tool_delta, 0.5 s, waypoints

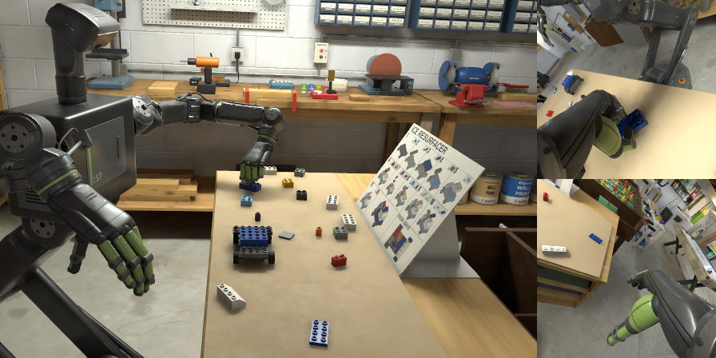R -213 374 624, 0 100 0, 97 0 -24, 96, tips 15 -12 123, 21 106 124, 4 106 125, -13 107 122, -28 104 102. L -32 534 1460, 0 100 1, 51 -1 86, 8, tips 17 -31 107, 18 -63 108, 7 -44 74, -10 -40 66, -21 -39 59. Base. Camera 563, 2 33 94, 100 -5 0

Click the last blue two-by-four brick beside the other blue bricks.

R500500500 L500500500500500500492t501494496i501507496m500500497r500500497l501500497 B500500500
